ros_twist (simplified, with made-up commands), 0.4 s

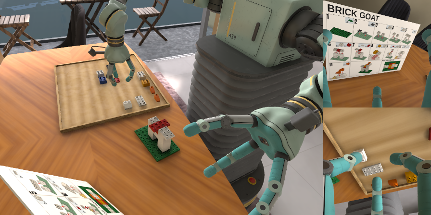R 504 -204 857, 0 0 -100, -80 -59 0, 49, tips 0 -35 147, 27 16 147, -27 16 147. L 539 398 1049, 92 -2 -39, 30 -57 76, 142, tips 0 82 147, 71 -41 147, -71 -41 147. Base. Camera 718 524 1345, -38 -66 -65, -88 47 4

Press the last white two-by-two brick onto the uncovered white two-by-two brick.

right_twist: {linear: {x: 0.030, y: -0.232, z: -0.032}, angular: {x: 0.02, y: 0.00, z: -0.77}}
right_gripper: {position: 0.038}
right_thumb: {thumb_x: 0.000, thumb_y: 0.021, thumb_z: 0.000}
right_index: {index_x: 0.001, index_y: -0.001, index_z: 0.001}
right_middle: {middle_x: -0.001, middle_y: -0.001, middle_z: 0.001}
left_twist: {linear: {x: 0.000, y: -0.001, z: 0.000}, angular: {x: 0.00, y: 0.00, z: 0.00}}
left_gripper: {position: 0.142}
left_thumb: {thumb_x: 0.000, thumb_y: 0.000, thumb_z: 0.000}
left_index: {index_x: 0.000, index_y: 0.000, index_z: 0.000}
left_middle: {middle_x: 0.000, middle_y: 0.000, middle_z: 0.000}
cmd_vel: {linear: {x: 0.000, y: 0.000}, angular: {z: 0.000}}
